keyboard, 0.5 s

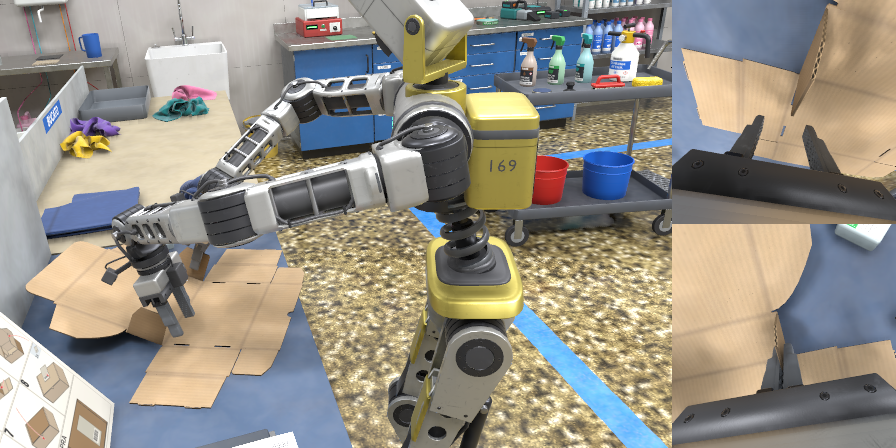R -357 650 1212, -38 92 6, 14 -1 99, 2. L -326 635 955, 26 96 -3, 12 0 99, 54. Base. Camera 703, -2 42 91, 100 5 0

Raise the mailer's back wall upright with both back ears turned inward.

R> d28 f2 s4 i4 j30 x2 L> a1 f7 w1 x18
